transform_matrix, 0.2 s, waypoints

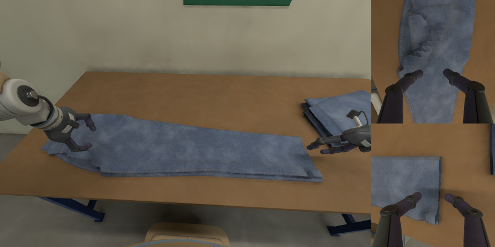R 410 -447 862, 21 34 -92, 0 -94 -34, 44, tips 0 -31 147, 0 30 147. L 377 334 921, 34 0 -94, 94 0 34, 39, tips 0 28 146, 0 -27 147. Base. Head 3 49. Camera 103 4 1320, 66 4 -75, 6 -100 0
right matrix: 0.978 -0.003 0.208 0.410 -0.075 -0.939 0.336 -0.447 0.194 -0.344 -0.919 0.862; gripper: 0.044; thumb: 0.000 -0.031 0.147; index: 0.000 0.030 0.147
left matrix: 0.005 0.939 0.345 0.377 1.000 -0.004 -0.005 0.334 -0.003 0.345 -0.939 0.921; gripper: 0.039; thumb: 0.000 0.028 0.146; index: 0.000 -0.027 0.147
base: 0.000 0.000 0.000
head: 0.058 0.848

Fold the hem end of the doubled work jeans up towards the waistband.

right matrix: 0.978 -0.004 0.207 0.410 -0.075 -0.939 0.336 -0.446 0.193 -0.344 -0.919 0.857; gripper: 0.042; thumb: 0.000 -0.030 0.147; index: 0.000 0.029 0.147
left thumb: 0.000 0.027 0.146
